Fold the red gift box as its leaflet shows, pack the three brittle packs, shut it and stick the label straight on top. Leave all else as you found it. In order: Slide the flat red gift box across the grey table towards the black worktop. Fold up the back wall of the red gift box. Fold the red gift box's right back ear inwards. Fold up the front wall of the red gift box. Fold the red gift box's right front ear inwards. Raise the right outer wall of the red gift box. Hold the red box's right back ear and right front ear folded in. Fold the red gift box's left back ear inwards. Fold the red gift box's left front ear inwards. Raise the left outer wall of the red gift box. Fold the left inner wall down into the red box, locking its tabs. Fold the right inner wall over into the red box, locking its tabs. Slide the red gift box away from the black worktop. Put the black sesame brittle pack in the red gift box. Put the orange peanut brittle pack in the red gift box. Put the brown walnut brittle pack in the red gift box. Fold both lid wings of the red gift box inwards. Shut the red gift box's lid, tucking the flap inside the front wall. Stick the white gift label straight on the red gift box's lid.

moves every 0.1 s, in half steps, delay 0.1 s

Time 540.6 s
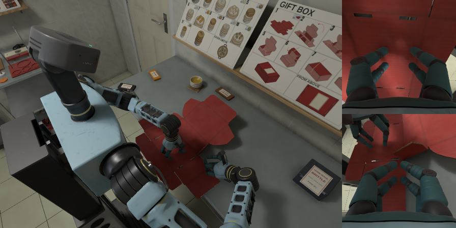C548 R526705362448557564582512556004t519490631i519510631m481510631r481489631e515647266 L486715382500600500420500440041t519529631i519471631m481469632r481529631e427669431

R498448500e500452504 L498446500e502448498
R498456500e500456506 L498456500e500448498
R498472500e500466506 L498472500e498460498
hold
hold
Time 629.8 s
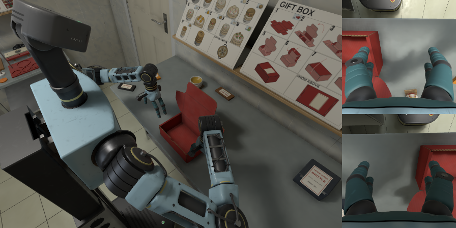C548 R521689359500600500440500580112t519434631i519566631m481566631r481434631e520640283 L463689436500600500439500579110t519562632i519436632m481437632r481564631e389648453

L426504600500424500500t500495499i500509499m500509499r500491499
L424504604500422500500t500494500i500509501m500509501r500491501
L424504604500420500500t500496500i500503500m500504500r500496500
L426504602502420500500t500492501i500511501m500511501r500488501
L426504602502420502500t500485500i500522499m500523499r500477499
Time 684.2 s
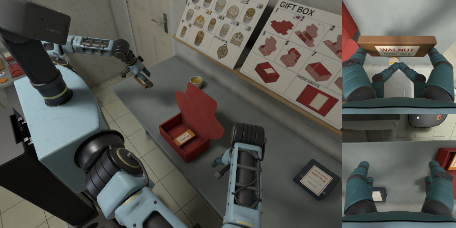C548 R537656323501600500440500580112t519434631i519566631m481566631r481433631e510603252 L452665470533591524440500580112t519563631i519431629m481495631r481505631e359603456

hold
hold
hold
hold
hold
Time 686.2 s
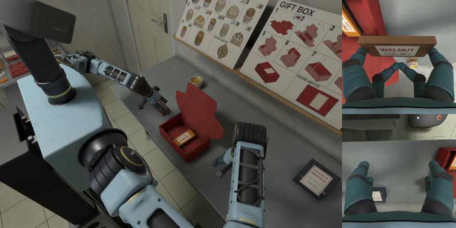C548 R538656323500600500441500580112t519434631i519566631m481566631r481433631e510603252 L475684435542585532440500580112t519563631i519431629m481495631r481505631e385629457

L563516419
L561516419502502494500
L561514419
L561516419502502494500
L563516421502502494500
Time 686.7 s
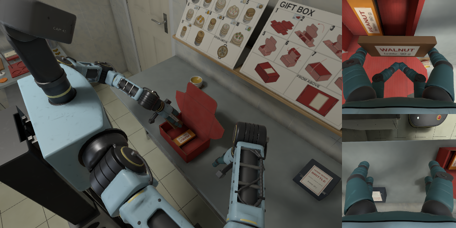C548 R538656323500600500440500580112t519434631i519566631m481566631r481433631e510603252 L490688418545583534440500580112t519563631i519431629m481495631r481505631e404640449

L558526427
L550536439502500496500
L534550462
L519560485
L508568500500502498500
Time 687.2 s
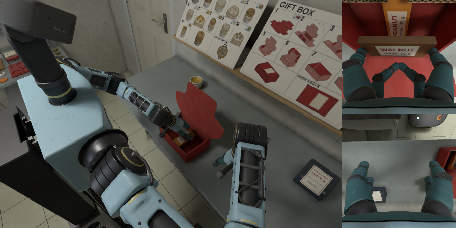C548 R538656323500600500441500580112t519434631i519566631m481566631r481433631e510603252 L502696404546581536440499580112t519563631i519431629m481495631r481505631e418646437

L502568508e499510490
L500548506
hold
hold
hold
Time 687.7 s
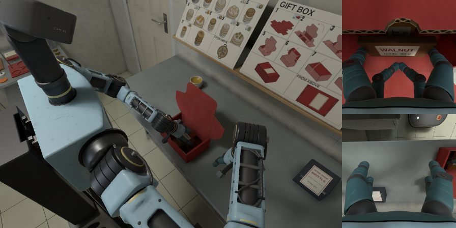C548 R538656323500600500440500580112t519434631i519566631m481566631r481433631e510603252 L503707405547581535441500581112t519563631i519431629m481495631r481505631e419648434

hold
hold
hold
L498498502
L498498504
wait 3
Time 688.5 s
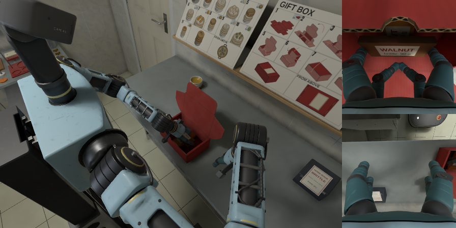C548 R538656323500600500440500580112t519434631i519566631m481566631r481433631e510603252 L503707405547581535441500581112t519563631i519431629m481495631r481505631e418648434

L496500500
L496504500
L496508500
L498512500
L498512500
L496512500
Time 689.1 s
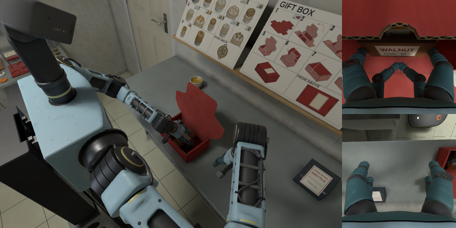C548 R538656323500600500441500580112t519434631i519566631m481566631r481433631e510603252 L503708405547581535441500581112t519563631i519431629m481495631r481505631e418649434

L496512500
L498498502
Lt500481504i500530506
L498498502
hold
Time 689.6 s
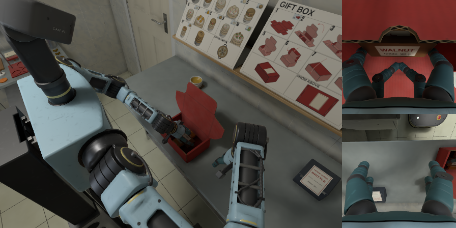C548 R538656323500600500440500580112t519434631i519566631m481566631r481433631e510603252 L503709405547581535441500581112t518563631i519431629m481495631r481505631e418649434

L496498500
hold
Lt500489503i500518506m500516492r500484492
Lt500498501i500503501m500503499r500497499
Lt500502500i500498499m500498500r500502500
Lt500504500i500497498m500496500r500504500
Lt500507497i500492495m500489500r500511500
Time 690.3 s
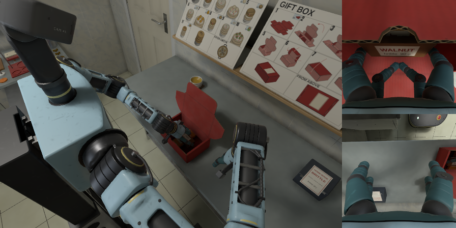C548 R538656323500600500440500580112t519434631i519566631m481566631r481433631e510603252 L503709405547581535441500581112t518565631i519429628m481494632r481507632e418649434

Lt500519488i500477485m500467500r500533500
Lt500527482m500446499r500554499
Lt500519487m500445494r500555494
Lt500505496m500459491r500541491
Lt500495503
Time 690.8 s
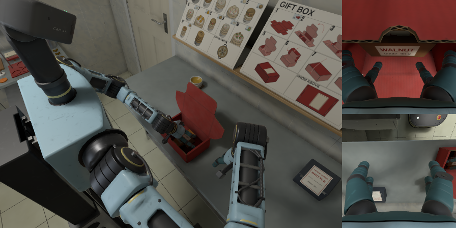C548 R538656323500600500440500580112t519434631i519566631m481566631r481433631e510603252 L503709405547581535441500581112t518591616i519408615m481445633r481555633e418649434

Lt500491505i500501500
Lt500491506i500505504
Lt500491506i500508506
Li500508505
Li500510506
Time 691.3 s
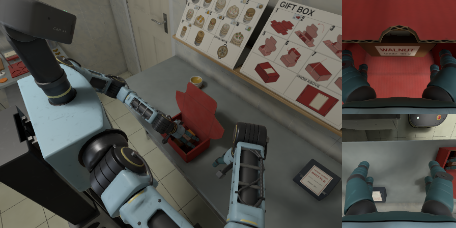C548 R538656323500600500440500580112t519434631i519566631m481566631r481433631e510603252 L503709405547581535441500581112t518580623i519411617m481424625r481577625e418649434

Li500510506
hold
hold
R504510528500476502500t500503500i500497500m500497500r500504500 L498478500
R511520557500450504500t500512500i500488500m500488500r500512500 L496456500
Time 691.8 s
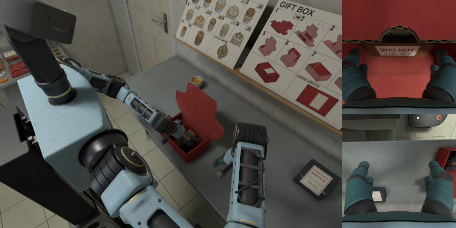C548 R538656323500600500440500580112t519434631i519566631m481566631r481433631e510603252 L503709405547581535441500581112t518577625i519422624m481424625r481577625e418649434

R515528579502432506500 L496434498
R517530585502426506500t500510499i500489499m500489499r500511499 L494424498
R517532585502426504500t500511499i500490499m500490499r500511499 L490414495
R513530579500430504500t500511500i500489500m500489500r500511500 L486412493
R507520554500450502500t500512500i500488500m500488500r500512500 L490436495
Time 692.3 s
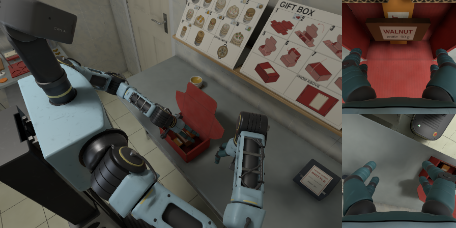C548 R542662338495600500412496546085t519450631i519551631m481551631r481449631e518620267 L502695405548581535441500581112t518577625i519423624m481424625r481577625e419646437

R502508528t500512500i500488500m500488500r500513500 L494466498
Rt500512500i500488500m500488500r500512500
Rt500511500i500488500m500488500r500512500
Rt500505500i500495500m500495500r500505500
Rt500503500i500495500m500495500r500505500
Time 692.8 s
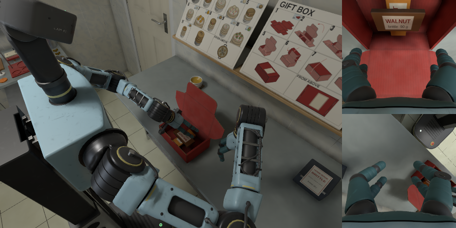C548 R543665345494600499404495526050t519468631i519534631m481534631r481466631e520624275 L501687404547581535441500581112t518577625i519423624m481424625r481577625e419645438

Rt500503499i500496499m500496499r500504499
R496498502t500509498i500487497m500487497r500513497
Rt500503499i500496499m500496499r500504499
R496498502t500498501i500501501m500501501r500499501
R496498502
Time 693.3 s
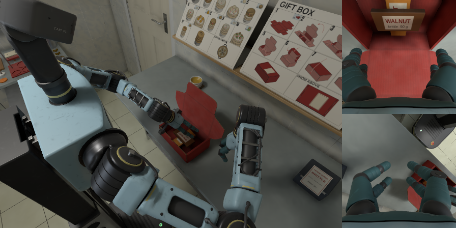C548 R543665345494600499404495526032t519476630i519524630m481524630r481476630e520624275 L501687404547581535441500581112t518577625i519423624m481424625r481577625e419645438

hold
hold
R504508528500474502500r500499500 L470474532499524512500t500487506i500512507m500512506r500487506
R511520557502450504500 L442448565499548522500
R515528579502432506500 L422428594498568530500t500489505i500512505m500511505r500488505e406412609
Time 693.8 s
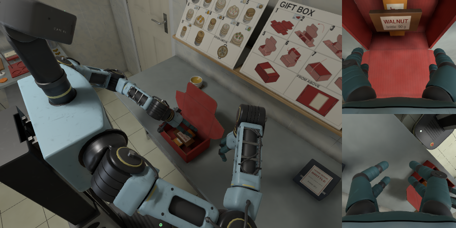C548 R544665347493600499402494519039t519472631i519528631m481528631r481472631e520624276 L499685406547582532446498584112t518570628i519428628m481428628r481571628e418644439

R515530587502428504500 L416424601498572534500t500490502i500511502m500509502r500491502
R517530585502426504500 L416422599498574534500t500487501i500513501m500514501r500486501
R517530581502426504500 L418422593498574536500t500488500i500512500m500513500r500487500
R517530579502426504500 L423426592498574536500t500490500i500511500m500512500r500488500
R518528575502430502500 L431432592498574536500t500490500i500511500m500512500r500488500
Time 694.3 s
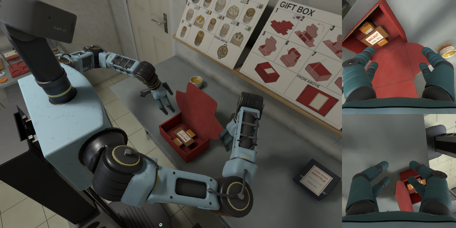C548 R548672365490599494407488466039t519472631i519528631m481528631r481472631e524627296 L481670427536593508499492600089t518551632i519447631m481447631r481553631e397624459

R513520555502450500500 L453454593498574534500t500489500i500511500m500512500r500488500
L481480593498574534500t500490500i500511500m500512500r500488500
L519516591498574534500t500489500i500511500m500512500r500488500
L549544589500574534500t500489500i500511500m500512500r500488500
L569564586500572534500t500495500i500511500m500506500r500495500
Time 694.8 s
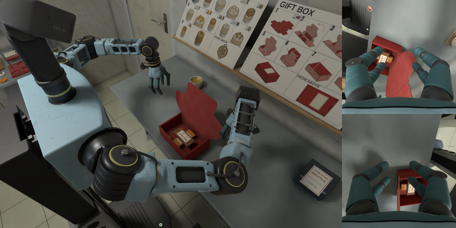C548 R550675374491599492420488441039t519472631i519528631m481528631r481472631e524626308 L475665447511599493553500585057t518535632i519462631m481464631r481536631e392614462

L573570580500568532500t500495500i500505500m500505500r500495500
L551550555503548522500i500505500m500504500r500496500
L524526527503526510500t500494499i500507499m500508499r500491499
Lt500498500i500502500m500501500r500499500
Lt500500499m500501500r500501500
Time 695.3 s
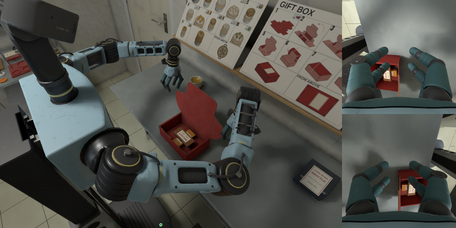C548 R551676374491599492420488441039t519472631i519528631m481528631r481472631e524626308 L487676460489599491580514559038t518527631i519473631m481473631r481526631e415617457

Lt500502500i500499500m500499500r500502500
R498500500 Lt500501500
hold
R500500498 L500500498
R500500498 L500500496
